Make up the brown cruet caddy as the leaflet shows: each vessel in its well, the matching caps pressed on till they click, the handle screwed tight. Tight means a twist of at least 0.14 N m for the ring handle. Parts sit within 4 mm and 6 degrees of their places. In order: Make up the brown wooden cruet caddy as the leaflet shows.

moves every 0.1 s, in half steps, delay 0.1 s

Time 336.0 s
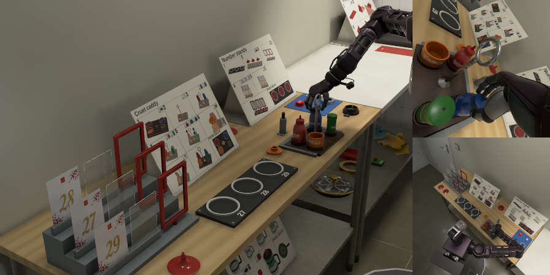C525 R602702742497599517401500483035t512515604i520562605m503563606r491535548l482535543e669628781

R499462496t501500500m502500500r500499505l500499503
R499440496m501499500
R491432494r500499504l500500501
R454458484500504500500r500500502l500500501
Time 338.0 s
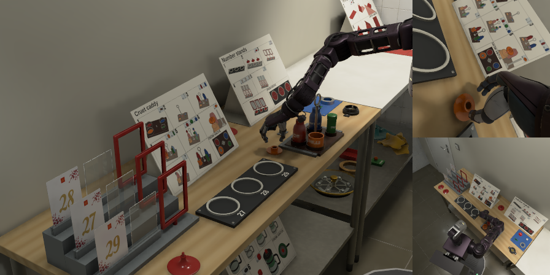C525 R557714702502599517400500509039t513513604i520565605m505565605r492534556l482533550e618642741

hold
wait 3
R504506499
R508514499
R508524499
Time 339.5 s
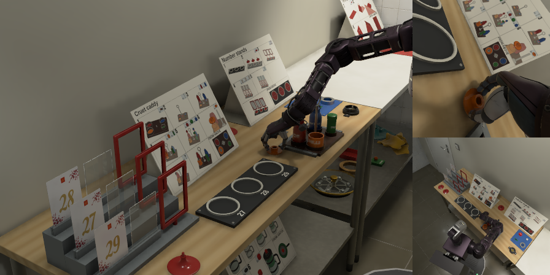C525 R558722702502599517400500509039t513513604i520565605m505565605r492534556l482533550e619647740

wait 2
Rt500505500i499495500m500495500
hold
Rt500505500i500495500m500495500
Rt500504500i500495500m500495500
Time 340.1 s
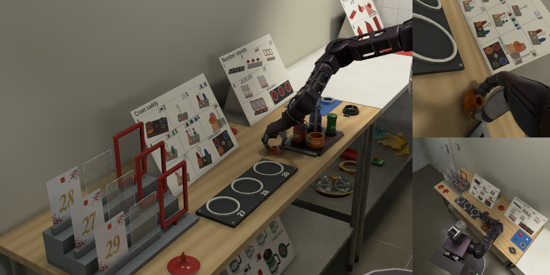C525 R558722702502599517400500509031t513517604i520561605m505561605r492534556l482533550e619647740

Rt500504500i500495500m500495500
Rt500504500i500495500m500495500
Rt500504500i500495500m500495500
Rt499500500i500495500m501500500
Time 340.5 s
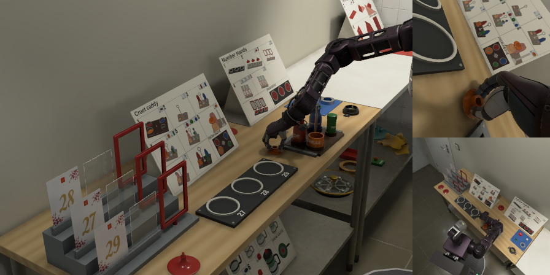C525 R558722702502599517400500509022t513521605i520555605m505556606r492534556l482533550e619647740

Rt500503499i500499499m500498499
Rt501510498i499498499m500496498r500500498l500500499
Rt501513497i499497499m500495498l501500498
Rt501511497i499496499m500495498r500500497
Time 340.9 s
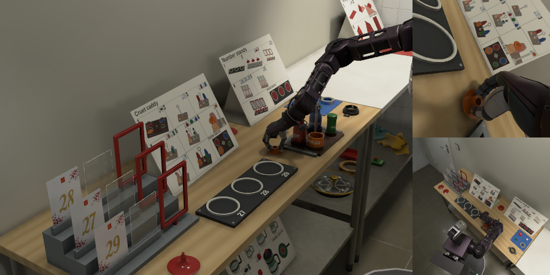C525 R558722702502599517400500509020t513522604i520554605m505555605r492534555l482533549e619647740

R500492498i499494498m500494498l501500498
R500482498r500500498l500500498
R502466498r500500498l500500498e494474509
R503448496
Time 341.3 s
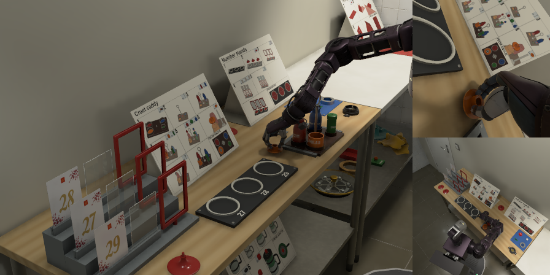C525 R558720702502599517400500509019t513522604i520553605m505555605r492533552l482533547e619646740

R512438490500496500500t501511498i500496499r500500498l500500498
R532436479500486500500
R557450468500472500500t501512497r500500498l500501498
R579468457500462498500t501513497i499495499m500493498r500501498e513478529
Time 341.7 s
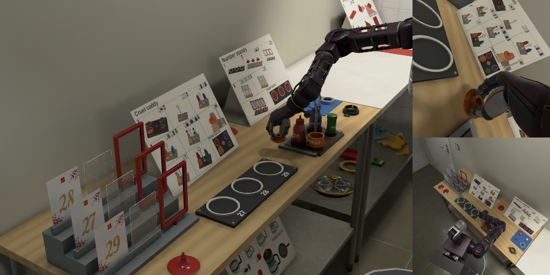C525 R562708700500599517400499503019t513522605i520553605m505555605r492533550l482533545e619639744

R594480464502454498500t501514496i499494498m499492497e522480538
R601482484500448500500t501515496l500501499e535476553
R599478514500448500500r500501499e552470570
R592474541500450498500m500492497e569458581
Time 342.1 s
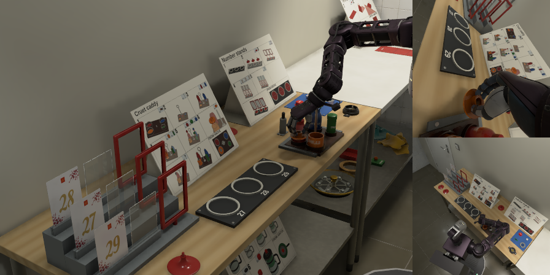C525 R581703695494598517405499470019t513523604i520553605m505555605r492534548l482535543e624635753

R578478551500454498500
R559490545500460498500
R539506531500468498500r499501499
R520516514500478498500t501512496i499495499m500493497
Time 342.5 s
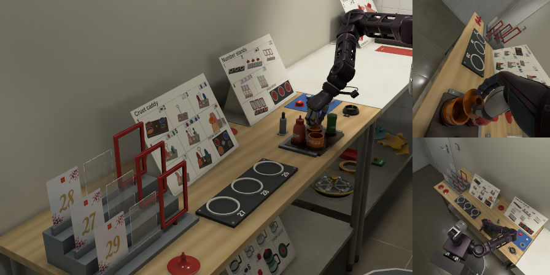C525 R595700704490598515418500443019t513523604i520553605m505555605r492535547l482535543e638628767

R508516503500488500500t500510497i499496499m500494498
R502512500
R500504498500498500500
hold
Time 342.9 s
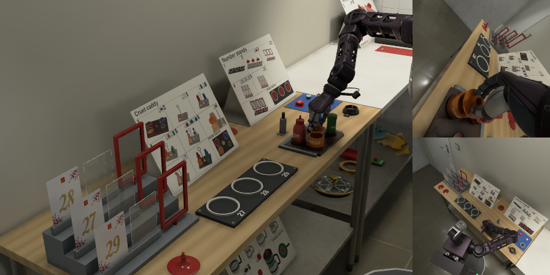C525 R596703706489598514423500437019t513522604i520553605m505555605r491536547l482535543e641628770

hold
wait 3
R500506498
R500512498
R501520496
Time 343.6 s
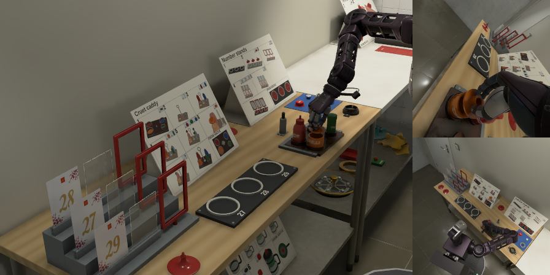C525 R596703705489598513423500436019t513522604i520553605m505555605r491536547l482535543e641628770

R501522496
R500520498
R500516498
hold
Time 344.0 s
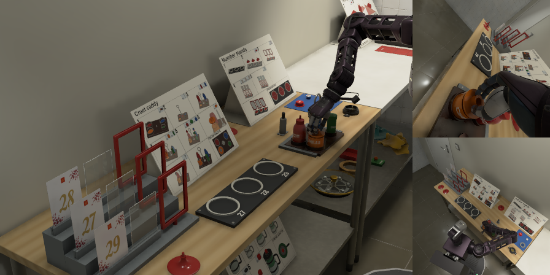C525 R596708705489598513423500436019t513522604i520553605m505555605r491536547l482535543e641631769

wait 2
Rt500505499i500498500m500497499
Rt500499500i500499500m500499500
Rt500498500i500502500m500502500
Rt500496500i500504500m500504500
Rt500494500i500509500m500508500r500500501l500500501
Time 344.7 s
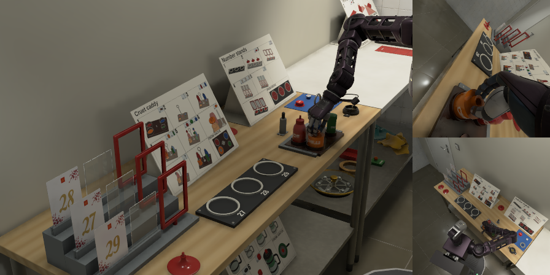C525 R596709705489598513423500436022t513520604i520554605m505556606r491536547l482535543e641632769

Rt500495500r501497503l501498502
Rt500498500r500498505l500498504
Rr500499503l500499503
Rr500500502l500500502
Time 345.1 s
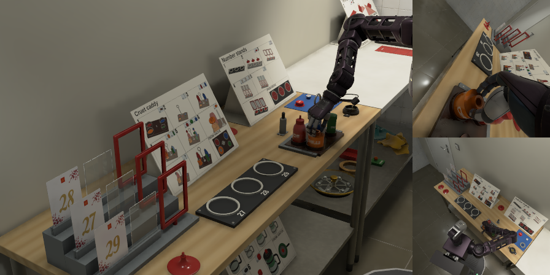C525 R596709705489598513423500436035t513515604i520563605m505563606r492533550l482533545e641632769

Rr500500502l500501503
R500494498
R500482498r500500502l500500501
R500460498500496498500r500500502l501500501
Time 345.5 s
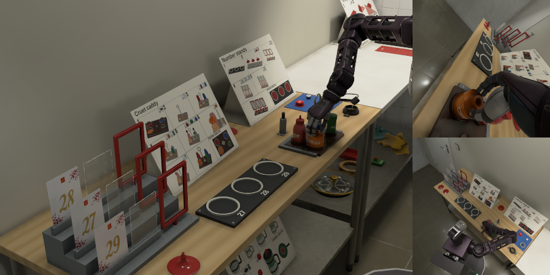C525 R596708705489598513423500436035t513516604i520563605m505564606r492533553l481534549e641632769

R500434498498488498500e501434506
R498412502497478495500l500500501
R491398504497470493500r500500501l500499501e517404507
R474410510497468491500e516416503
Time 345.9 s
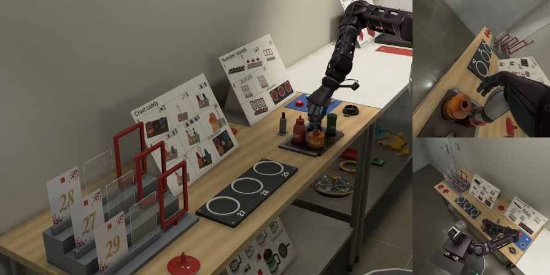C525 R596694706490599511430501429035t513516604i520563605m505564606r492533555l482534550e641620770

R452442518497470491500e499438492
R430466528497472493500e484466485
R418488540497472495500e487520496
R416504550497472495500e484564499
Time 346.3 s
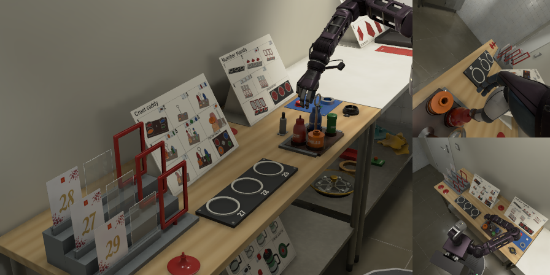C525 R585683710493599508446502416035t513516604i520563605m505564606r492533555l482533550e641607769

R428512570495470493500e488576500
R446512588495468493500e487560494
R466514600497466495500
R482518602496468497500
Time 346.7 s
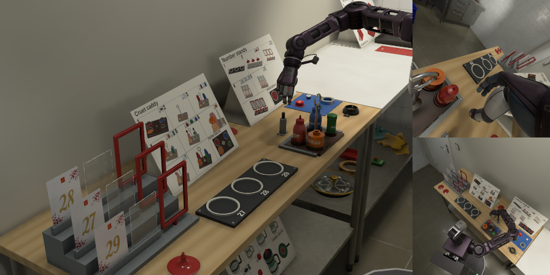C525 R572685726497600503466502406035t513516604i520563605m505564606r492533555l482533550e638620768

R493532586497470495500
R495552560499472496500
R497554528501478496500
R501540508502488498500
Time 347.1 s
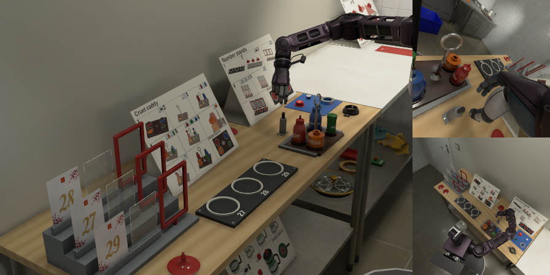C525 R570693742499600499486499401035t513516604i520563605m505564606r492533555l482533550e634630764

R502522500502494498500
hold
R500502498
hold
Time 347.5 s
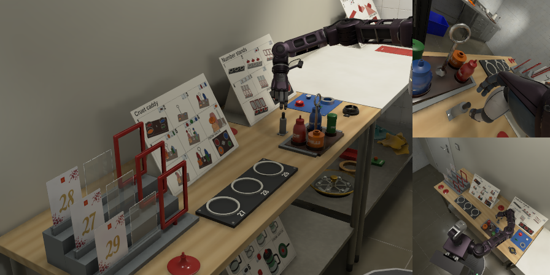C525 R570697743500600500490500400035t513516604i520563605m505564606r492533555l482533550e631634761

hold
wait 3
R506506499t500502500i500498500m500497500
R510516500t500503500i500499500m500498499
R510530500t500508499i499496500m500496499r500501499l500500499e502512498
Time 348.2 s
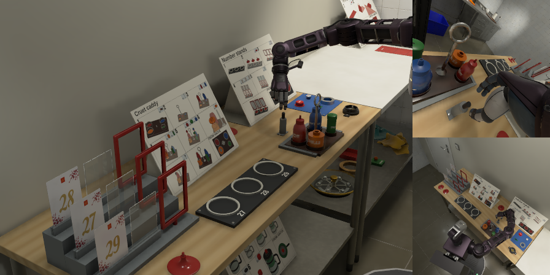C525 R570698743500600500490500400034t513516604i520563605m505563606r492533555l482533550e631634761

R506538499500498502500t500502500i500499500m500498500r500501500e496518491
R502536498t500506499i500496499m500496499r500500499e494518489
R502524498t500501500i500499500m501500500r500500501l501500500
R503512496t500506499i500496500m500497500r500500499l501500499
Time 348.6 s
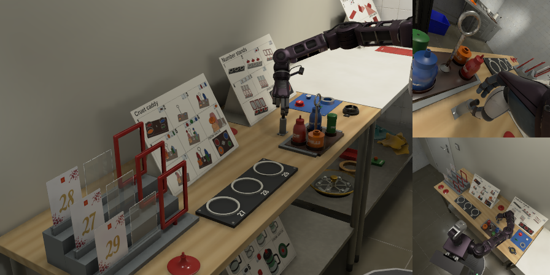C525 R571705743500600500491500400026t513521604i520559605m505559605r492534555l482533549e631637760

R502504498t500501500i500500501m500499500r500500501l500500501
Rt500506499i500497499m500496499r500500499l500500499
Rt500496501i500501500m500501500r500500501l500500501
R501498496
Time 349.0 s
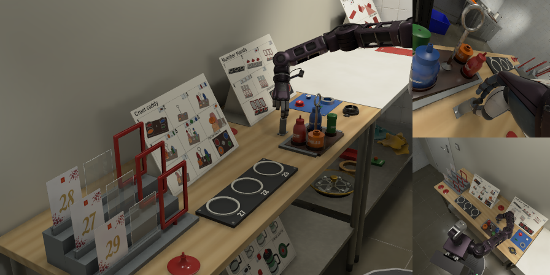C525 R571707743500600500491500400017t513526603i520556605m505556604r492534555l482533549e631638759

Rm500502501
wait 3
Rt500506500i500495500m500495500
hold
Ri500495500m500495500
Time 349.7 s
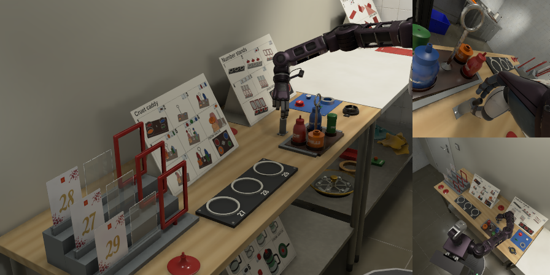C525 R571707743500600500491500400022t513522605i520557605m505557605r492534556l482533550e631638759

Rt500504500i500495500m500495500
Rt500504500i500495500m500495500
Rt500504500i500495500m500495500
Rt500501500i500495500m500499500
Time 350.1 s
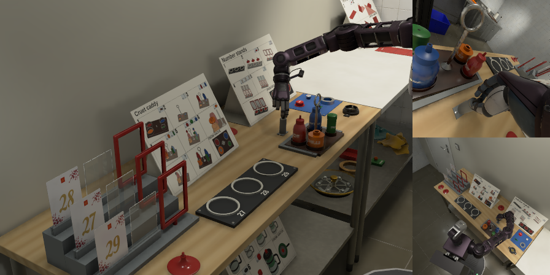C525 R571707743500600500491500400009t513528605i520550605m505551605r492534556l482533550e631638759

Rt500499500i500495500
Ri500494500
Rt500506499i499498499m500496499r500500499l500500499
Rt500508498i499499498m500496498r500500497l500500498
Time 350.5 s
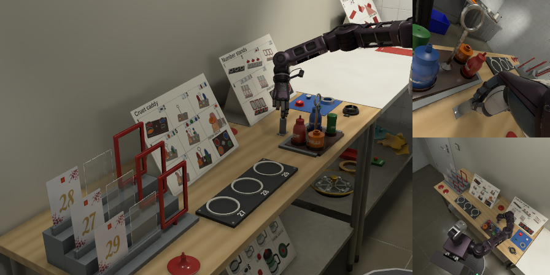C525 R571707743500600500491500400007t513527605i520545606m505550606r492534556l482533550e631638759

R502488498t500509498i499498498m500495498
R502474498m500494498r500500498l501500498
R500454498r500500498l501500498
R501438496
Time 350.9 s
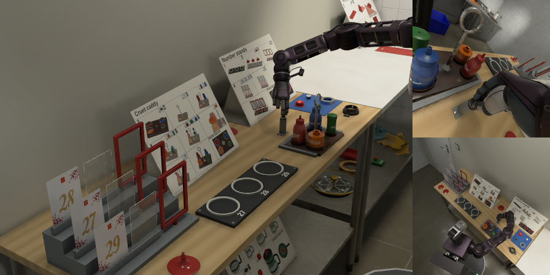C525 R571705743499600500491500400004t513530605i520544605m505549606r492534553l482533548e631637760

R503426496
R505422493500498500500
R516424477500488498500r500501499l500501499e512452514
R531430453500476498500
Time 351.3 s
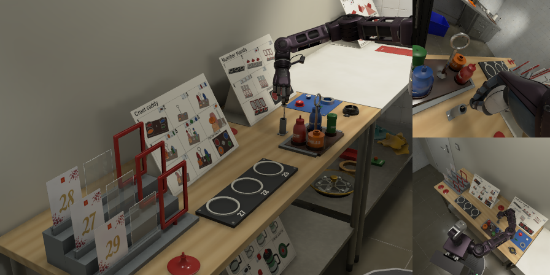C525 R571691743499600500491500400004t513530605i520544605m506549606r492534551l483533547e634629764

R545440431500462500500
R553454418500456500500t500508498m499493497r500501499
R558458413500452500500t500509498l500500499
R558462413498450500500t500509497r500501498
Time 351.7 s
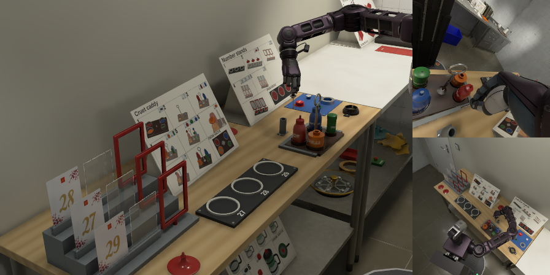C525 R579679731499600500514501401004t513530605i520544605m505549606r492535550l482534546e636622766

R556470413498448498500l500501499
R556482415498444498500l500501499
R548508425500442498500t499509497
R537534444500444500500
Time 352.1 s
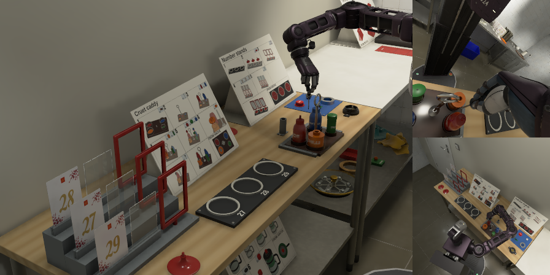C525 R591673714499600500549500413003t513530605i520544605m505549606r492536549l482535544e633619764

R525556462498450500500t499507498
R514562478498458500500t498506498i500499500m500494497
R506550491500472498500r500499501l500499501
R503534496500482500500m500493497
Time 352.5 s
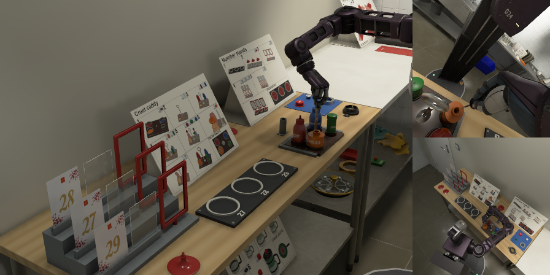C525 R596682706500600500576500435004t513530605i520544605m505549606r492536549l482535544e626622758

R500516498500492500500
R502506498t499507498
Re483442479
hold
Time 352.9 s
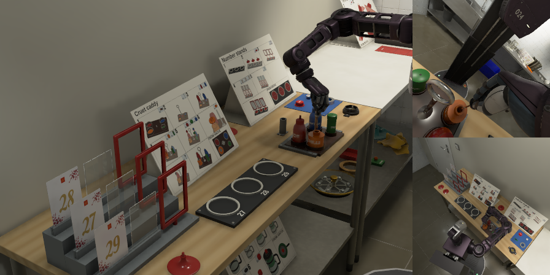C525 R596687706500600500581499442004t513530605i520544605m505549606r492535550l482534545e624623755

R498498498502500502500
Rt499508498
hold
hold
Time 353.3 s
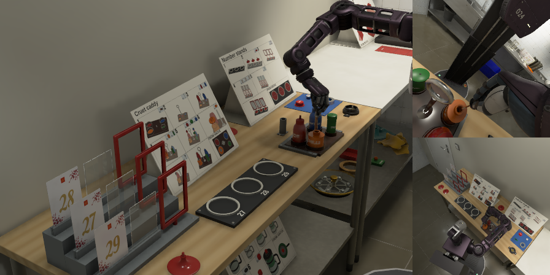C525 R596687705500600500582500442004t513530605i520544605m505549606r492535550l482534545e622616753

hold
hold
hold
R502504500
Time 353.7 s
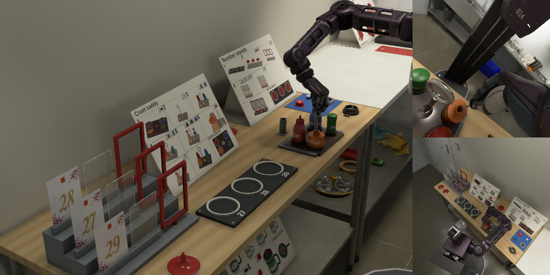C525 R596687706500600500582500442004t513530605i520544605m505549606r492535550l482534545e622616753

R502512502
R502524502
R502534500
R502540498
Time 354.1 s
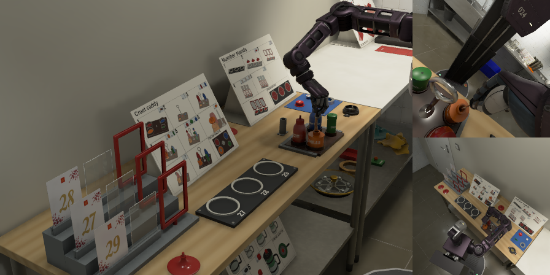C525 R596690706500600500582500442004t513530605i520544605m505549606r492535550l482534545e622618753

R502542498
R500542498
R501540496
R501530496
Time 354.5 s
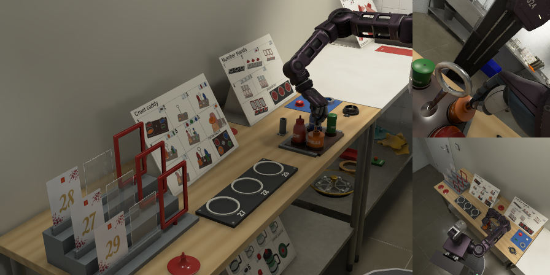C525 R596699706500600500582500442004t513530605i520544605m505549606r492535550l482534545e621624752

R502518498
R502508498
hold
hold
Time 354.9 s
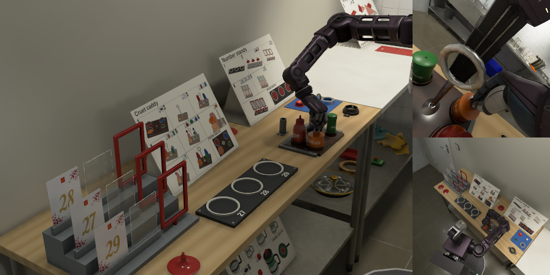C525 R596703706500600500582500442004t513530605i520544605m505549606r492535550l482534545e621627751

Rt499506498m500495498
Rt500502499m500498499
Rt500499500i500501500m500501500
Rt500497500i500504500m500503500
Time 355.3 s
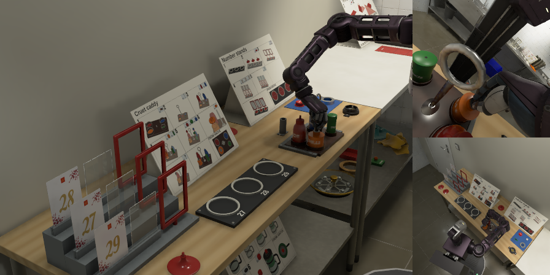C525 R596703706500600500582500442005t513529605i520544605m505549606r492535550l482534545e621627751

Rt500495500i500506500m500505500
Rt500492499i500512500m500509499r500500502l500500501
Rt500495499i500509500m500505499r500500503l500500502
Rm500502499l500500503
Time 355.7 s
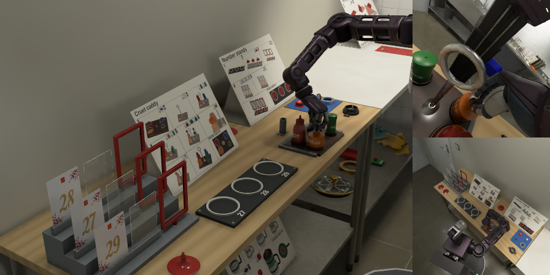C525 R596703706500600500582500442019t513523605i520553605m505557605r492535551l482534546e621627751

Rm500499500r499500503
Rt500501500r500499503l501499503
R500496498r500500502l500500501
R502486498r500500501l500500501
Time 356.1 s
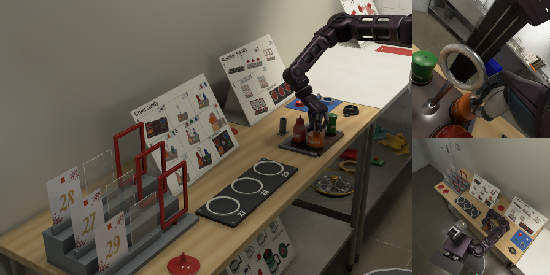C525 R596703706500600500582500442021t513522604i520556605m505557605r492534554l482533549e621627751

R503474496r500500501l500500501
R511450494
R523428488
R540416479e518442522
